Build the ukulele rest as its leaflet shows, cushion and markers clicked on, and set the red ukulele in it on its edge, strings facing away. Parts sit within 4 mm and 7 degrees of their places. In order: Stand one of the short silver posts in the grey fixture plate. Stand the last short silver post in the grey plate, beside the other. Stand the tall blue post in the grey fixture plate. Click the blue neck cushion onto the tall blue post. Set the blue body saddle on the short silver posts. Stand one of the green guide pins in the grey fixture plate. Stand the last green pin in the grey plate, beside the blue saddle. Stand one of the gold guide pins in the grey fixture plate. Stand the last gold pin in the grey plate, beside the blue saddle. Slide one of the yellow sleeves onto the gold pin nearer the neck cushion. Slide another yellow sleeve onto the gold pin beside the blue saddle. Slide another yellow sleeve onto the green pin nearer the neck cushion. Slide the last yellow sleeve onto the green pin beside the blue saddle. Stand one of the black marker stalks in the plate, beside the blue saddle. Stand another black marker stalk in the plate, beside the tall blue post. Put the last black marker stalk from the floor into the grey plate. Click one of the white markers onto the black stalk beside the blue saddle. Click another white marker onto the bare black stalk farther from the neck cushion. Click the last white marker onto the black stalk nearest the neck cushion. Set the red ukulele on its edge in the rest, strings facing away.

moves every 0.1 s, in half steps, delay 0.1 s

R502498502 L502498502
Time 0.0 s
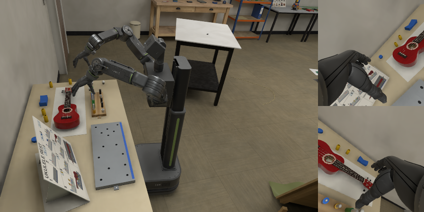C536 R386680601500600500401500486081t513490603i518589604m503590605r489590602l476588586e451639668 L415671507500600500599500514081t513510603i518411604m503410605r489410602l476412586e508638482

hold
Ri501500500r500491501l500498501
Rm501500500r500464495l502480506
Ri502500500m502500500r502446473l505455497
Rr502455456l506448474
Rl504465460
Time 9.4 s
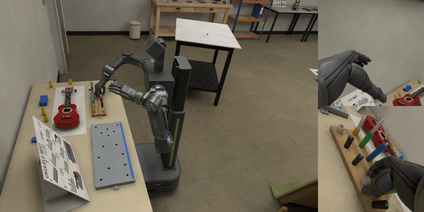C536 R411744613500600500430500428032t513517605i520562606m505561605r492534556l482533550e453700700 L464651487435553555566575505081t513510603i518411604m503410605r489410602l476412586e527718467

hold
hold
hold
Rt500504500i500496500m500497500
Rt500506500i500494500m500495500
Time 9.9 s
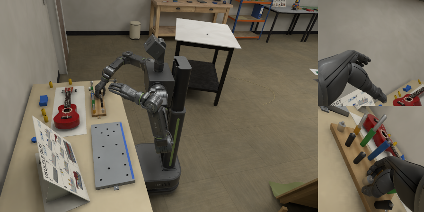C536 R411746613500600500430500428032t513517605i520561606m505561605r492534556l482533550e454701700 L464651487435553555566575505081t513510603i518411604m503410605r489410602l476412586e527718467

Rt500506500i500494500m500495500
R502498502t500505500i500494500m500495500
Rt500504500i500494500m500495500
Rt500504500i500494500m500495500
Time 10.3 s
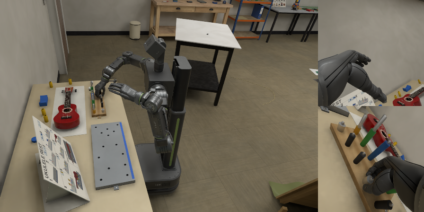C536 R411745613500600500430500428018t513524605i520554606m505555605r492534556l482533550e454701700 L464652487435553555566575505081t513510603i518411604m503410605r489410602l476412586e527718467

Rt500505500i500497500m500495500
Rt500500499i499499500m500494500
Rt500506498i499495498m500498498l500500499
Rt501514496i498491497m500495497r500500498l500500498
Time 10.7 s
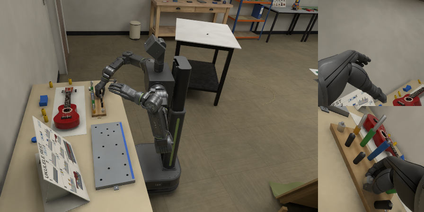C536 R411745613500600500430500428015t513524605i520553606m505551606r492534556l482533550e454701700 L464652487435553555566575505081t513510603i518411604m503410605r489410602l476412586e527718467

R502496502t501517495i499490497m500494496l501500498
R502478502r500500497l501500498
R502456500t502515495i498490497l501500498
R502434500r500500498
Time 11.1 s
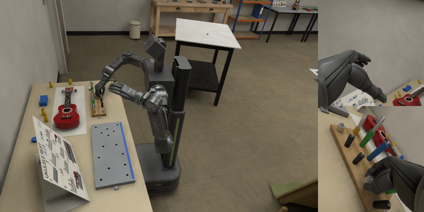C536 R411743613500600500430500428012t512526604i521551606m505551605r492534553l483533548e454701700 L464651487435553555566575505081t513510603i518411604m503410605r489410602l476412586e527718467

R502422498t503516495m499493497r500500498l500500498
R506424489500498500500r500500498l500500498e484466488
R510434473500494500500t503517494r500500498
R520448445500490500500i498489496r500500498l500501498
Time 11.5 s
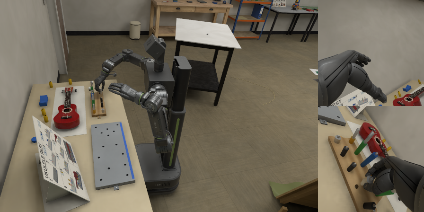C536 R411731611500600500431500428012t512526604i520552606m505551605r492534551l482533546e452696700 L465651487435553555566575505081t513510603i518411604m503410605r489410602l476412586e527718467

R528458416500484500500r500500498
R535466393500480500500t502517494m500493497r500501498l500501498
R537474383500478500500t502518494e428484405
R540480380500478500500i498488496m500492497l500501499e433470404
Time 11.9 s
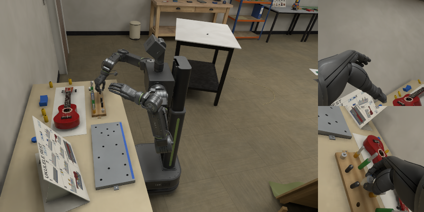C536 R416723596500600500438500422012t512527604i520551606m505551605r492534548l482534544e443693690 L464652487435553555566575505081t513510603i518411604m503410605r489410602l476412586e527718467

R540484380500478502500t503519493r500501499e442466398
R542488380498478502500t503520492i498487495m500491496e450472391
R540490380498478502500
R540492378498478500500r499501499
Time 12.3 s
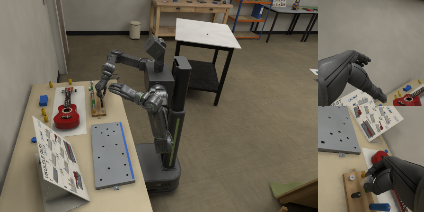C536 R423721575500600501449501414012t512527604i521551606m505551605r492535547l482535543e432688672 L464652487435553555566575506081t513510603i518411604m503410605r489410602l476412586e527718467

R540494378498476500500
R540498378498476500500
R540500380498476502500
R540502380498478502500e497500379
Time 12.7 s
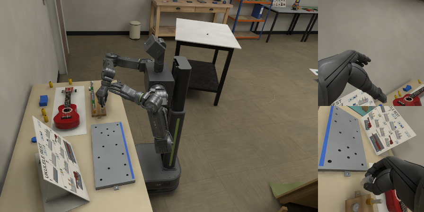C536 R430720553500600501462501408011t512527604i521551606m505551605r491536547l482535543e427687651 L464652487435553555566575505081t513510603i518411604m503410605r489410602l476412586e527718467

R540504380498478502500e507498383
R540508378498478502500e514498384
R540512380496478499500e522492388
R537514385496480499500e529484394
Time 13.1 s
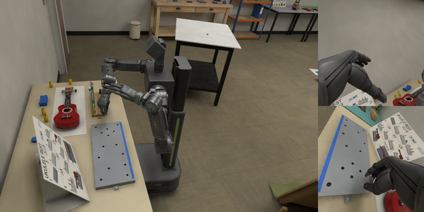C536 R437722531500600501475501403011t512527604i521551606m505551605r491536547l482535543e427686629 L465652487435553555566575505081t513510603i518411604m503410605r489410602l476412586e527718467

R532518396496482501500
R526526418498484502500
R519532439498488502500t504520493
R511544466
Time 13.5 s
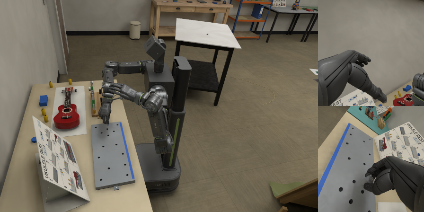C536 R443725513500600501486501401011t512527604i521551606m505551605r491536547l482535543e433685612 L465652487435553555566575506081t513510603i518411604m503410605r489410602l476412586e527718467

R505554485
R502552498
R502542502
R502524502
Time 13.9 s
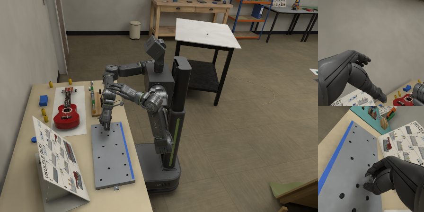C536 R444734510500600500488500401012t513526604i521551606m505551605r491536547l482535543e435690607 L464652487435553555566575505081t513510603i518411604m503410605r489410602l476412586e527718467

hold
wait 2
R501500504
R499502504
R500506502
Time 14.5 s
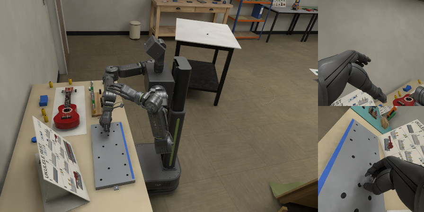C536 R444737510500600500488500401012t513526604i521551606m505551605r491536547l482535543e435692607 L465652487435553555566575506081t513510603i518411604m503410605r489410602l476412586e527718467

R500506502
R500508502
R500508502498500500500
R500508502
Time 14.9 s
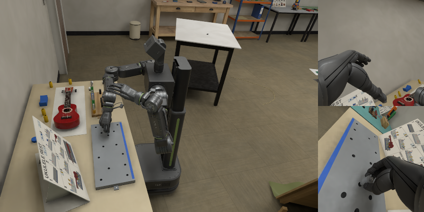C536 R443738510500600500488500401012t513526604i521551606m505551605r491536547l482535543e435693608 L464652487435553555566575506081t513510603i518411604m503410605r489410602l476412586e527718467

R502508502
R502510502
R502512502
R502512502
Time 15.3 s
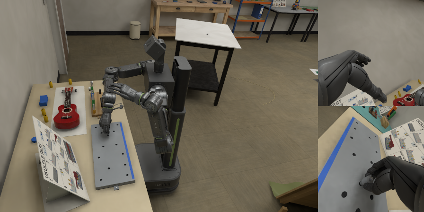C536 R443740510500600499488499401012t513526604i521551606m505551605r491536547l482535543e435694608 L464652487435553555566575505081t513510603i518411604m503410605r489410602l476412586e527718467

R502512502
R502512502t505521493i496487495m500493497
R502514502
R502514502
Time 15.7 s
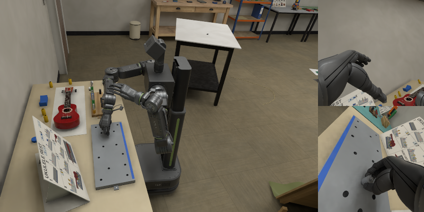C536 R443742510500600499488499401012t513526604i521551606m505550605r491536547l482535543e435696608 L465652487435553555566575505081t513510603i518411604m503410605r489410602l476412586e527718467

R502512502
R502510502t502520492
R502506502
hold
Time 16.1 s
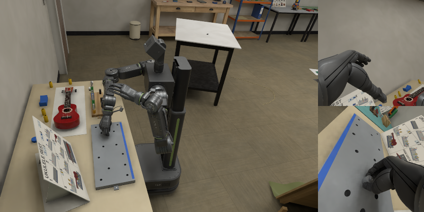C536 R443745510500600499488499401012t515527605i519552606m505550605r491536547l482535543e435697608 L464652487435553555566575505081t513510603i518411604m503410605r489410602l476412586e527718467

hold
Rt500515495i499489496m500495498
R502500502t500505499i500496499m500498499
R502498502t500499500i500501500m500501500e501490494
R502496502t500499500i499501500m500502500e501490494
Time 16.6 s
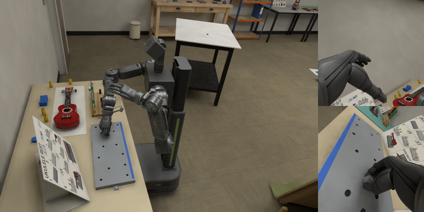C536 R443745510500600499488499401013t515526605i520552606m505551605r491536547l482535543e435697608 L465652487435553555566575505081t513510603i518411604m503410605r489410602l476412586e527718467

R502494502t500498500i499502500m500502500
R502492502t500498500i499502500m500503500
R502476502t500495500i500506500m500506500r500499501l500500501
R503456503t499492500i500508499m500509500r501498503l500499503
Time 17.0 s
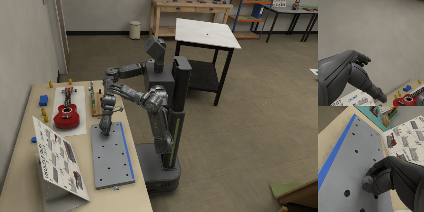C536 R443744510500600499488499401018t515523605i519555606m505554605r491536547l482535543e435696608 L464652487435553555566575505081t513510603i518411604m503410605r489410602l476412586e527718467

R503436505t499494500r500499505
R500428508i500503499r500499504l501498504
R496436520t499499500l500500503
R492456529500502500500r500500502
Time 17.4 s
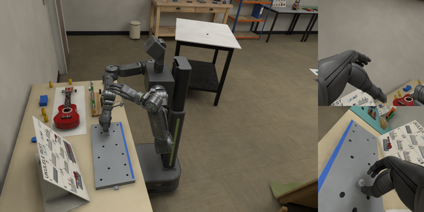C536 R443733511500600499488499401032t514517605i519562605m505562605r491534552l482533547e434691608 L465652487435553555566575505081t513510603i518411604m503410605r489410602l476412586e527718467

R491482531500504500500l500500501
R494500529r500500502l500500501
hold
R500504510r500500502l501500501
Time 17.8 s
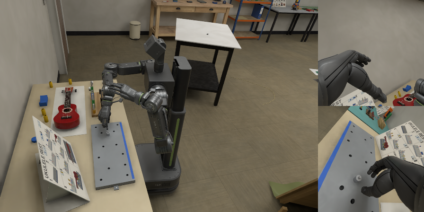C536 R441730515500600499486499401033t513517605i519562605m505562605r491534554l481533549e432689613 L464652487435553555566575505081t513510603i518411604m503410605r489410602l476412586e527718467

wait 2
Rl500499501
R502498502
R502492502e501490496 L503494503e502496502
R502482502e501480496 L503484503e502486502
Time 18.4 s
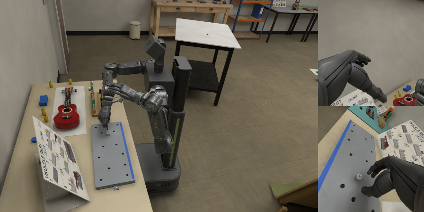C536 R441731516500600499486499401033t513517605i519562605m505562605r491534555l482533550e432689614 L464652487435553555566575506081t513510603i518411604m503410605r489410602l476412586e527718467

R502470502e500468498 L503470503e500472502
R502458502e500458498 L502456502e500460500
R502446502e501450496 L502446502e498448498
R502438502e501448496 L501438504e499440496
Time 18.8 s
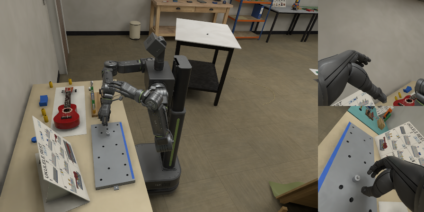C536 R441726516500600499486499401033t513517605i519562605m505562605r491534555l482533550e432684614 L465647487435553555566575505081t513510603i518411604m503410605r489410602l476412586e527713467

R503442503e501448496 L503442505e498444498
R502446502e501450496 L503446505e500448500
R502448502e501450496 L502448502e500452502
R502444502e501448496 L502444502e500446500
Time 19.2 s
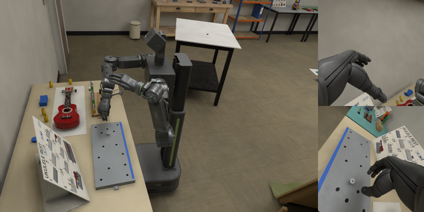C536 R441716516500600499486499401033t513517605i519562605m505562605r491534555l482532550e432675614 L465637487436553555566575505081t513510603i518411604m503410605r489410602l476412586e527703466

R502446502e500448498 L502446502e500448500
R502448502e500450498 L503448503e500450500
R502450502e501452496 L503450503e500454500
R502452502e501454496 L502452502e500454500
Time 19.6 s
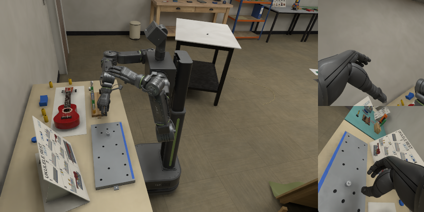C536 R441707516500600499486499401033t513517605i519562605m505562605r491534555l482532550e432666614 L465628487436553555566575505081t513510603i518411604m503410605r489410602l476412586e527694466

R503454503e501456496 L502454502e500456502
R503450503e500452498 L501450504e500452500
R502450502e500452498 L503450505e500454500
R502452502e501454496 L503450505e500454500
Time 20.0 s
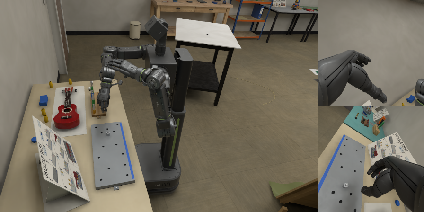C536 R441699516500600499486499401033t513517605i519562605m505562605r491534555l482532550e432657614 L464619487435553555566575506081t513510603i518411604m503410605r489410602l476412586e527686466

R502452502e501454496 L503450503e500454500
R502454502e501454496 L502454502e500456502
R502450502e500452498 L502452502e500454502
R501450504e500452498 L502450502e500452502
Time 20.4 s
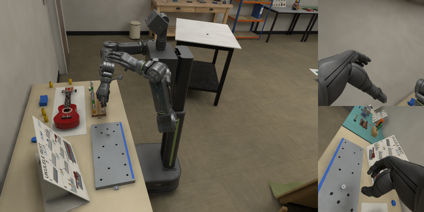C536 R441690516500600499486499401033t513517605i519562605m505562605r491534555l482532550e432649614 L465611487435553555566575505081t513510603i518411604m503410605r489410602l476412586e527677466

R503452505e500452498 L503452505e502454502
R503464503e501460496 L503462505e501464504
R503476503e501476494 L503476505
Re501490496
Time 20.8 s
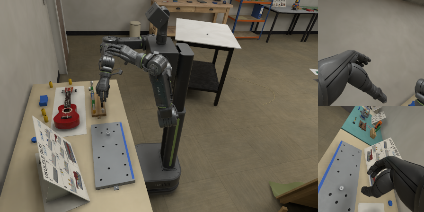C536 R441682516500600499486499401033t513517605i519562605m505562605r491534555l482532550e432640614 L465603487435553555566575505081t513510603i518411604m503410605r489410602l476412586e527669467

Re501496496 Le500498500
hold
hold
hold
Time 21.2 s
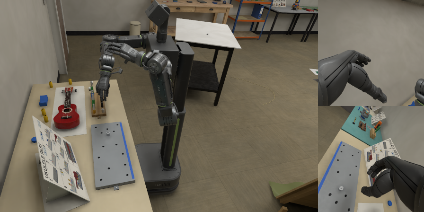C536 R441681516500600499486499401033t513517605i519562605m505562605r491534555l482532550e432639614 L464602487435553555566575505081t513510603i518411604m503410605r489410602l476412586e527668467

hold
R495504523500504500500 L503498503
R488510547500506500500
R477520577500510500500
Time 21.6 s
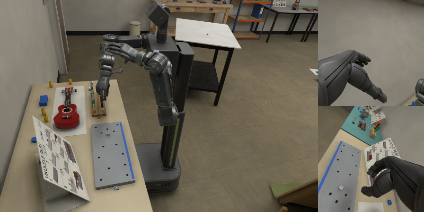C536 R440682518500600499485500401033t513517605i519562605m505562605r491534555l482532550e431639614 L465602487435553555566575506081t513510603i518411604m503410605r489410602l476412586e527668467

R471530598500512500500
R468540612500514500500
R467550616502514498500e486522605
R468558614502514498500e493526607
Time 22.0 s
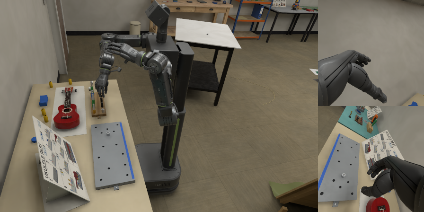C536 R435687534500600499477499403033t513517605i519562605m505562605r491534555l482532550e427642629 L464602487435553555566575505081t513510603i518411604m503410605r489410602l476412586e527668467

R468566610502514498500e500530604
R470576604502512500500e507536593
R473584598502512500500
R475592589502510500500
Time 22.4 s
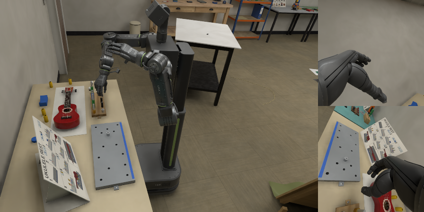C536 R429700553500600499470499405033t513517605i519562605m505562605r491534555l482532550e427647648 L465602487435553555566575505081t513510603i518411604m503410605r489410602l476412586e527668467

R479600579500510500500
R482610564500508500500
R487610550500506500500
R492602535502504500500
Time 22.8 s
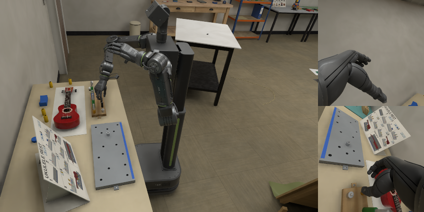C536 R425718566500600499464500407033t513517605i519562605m505562605r491534555l482532550e430657661 L465602487435553555566575505081t513510603i518411604m503410605r489410602l476412586e527668467

R497586522e516544503
R499566512e509530496
R501546506
R501526504
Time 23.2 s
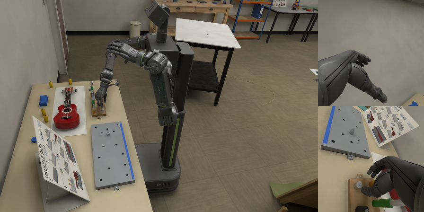C536 R424733569500600500463500407033t513517605i519562605m505562605r491534555l482532550e434665663 L465602487435553555566575505081t513510603i518411604m503410605r489410602l476412586e527668467

hold
hold
hold
R500514500
R500528500
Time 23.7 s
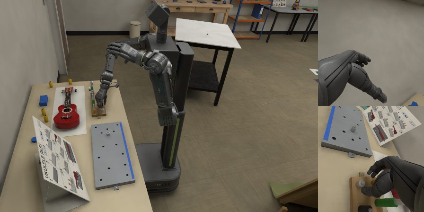C536 R424735570500600500463500407033t513517605i519562605m505562605r491534555l482532550e434667663 L465602487435553555566575505081t513510603i518411604m503410605r489410602l476412586e527668467

R500542502
R502544502498500500500
R502538502
R504530501
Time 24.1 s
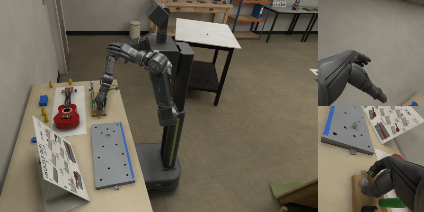C536 R423741569500600500463500407033t513517605i519562605m505562605r491534555l482532550e435671661 L465602487435553555566575506081t513510603i518411604m503410605r489410602l476412586e527668467

R502516500
hold
hold
hold
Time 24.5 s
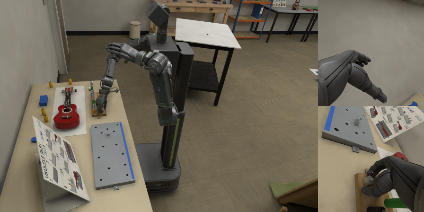C536 R423745569500600500463500407033t513517605i519562605m505562605r491534555l482532550e436673661 L465602487435553555566575505081t513510603i518411604m503410605r489410602l476412586e527668467

Rt500506500i501496500m500495500
hold
Ri500496500
Rt499505500i500496500m500495500
Rt499504500i500496500m500495500
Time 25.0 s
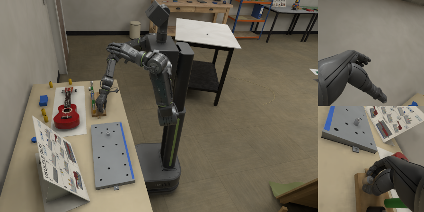C536 R423745569500600500463500407023t513522605i520558605m505557605r491534555l482532550e436673661 L465602487435553555566575505081t513510603i518411604m503410605r489410602l476412586e527668467

Rt500504500i500496500
Rt500505500i500496500m500495500
Rt500501500i500496500m501500500
Ri500496500
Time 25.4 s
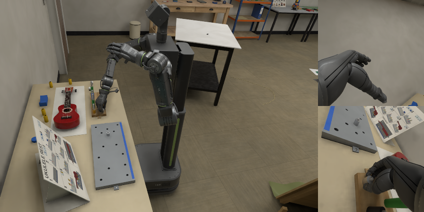C536 R423745569500600500463500407015t513525605i520554605m505553606r491534555l482532550e436673661 L465602487435553555566575505081t513510603i518411604m503410605r489410602l476412586e527668467

Rt501509497i499498499m500496498l500500499
Rt502517494i499495498m499492497r500500498l501500498
Rt502518494
R502488502t501515495i499493498r500500497l501501498
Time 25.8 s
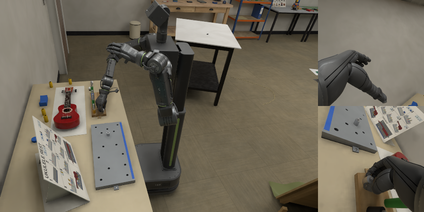C536 R423745569500600500463500407013t513527604i520553605m505553605r492534554l482533549e436673661 L465602487435553555566575505081t513510603i518411604m503410605r489410602l476412586e527668467

R502470502l501500498
R502450498r500500498
R506438491r500500498l500500498
R513434470500498500500e482466480
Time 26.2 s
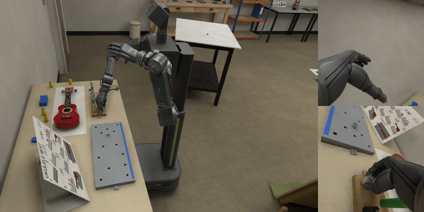C536 R424740569500600500463500407012t513528604i520553605m505552605r492534552l483533547e435671662 L465602487435553555566575505081t513510603i518411604m503410605r489410602l476412586e527668467

R522440443500496500500r500500498l500500498e477472452
R530450416500492500500
R536464397500492500500r500500498l500501498
R540476388500490500500
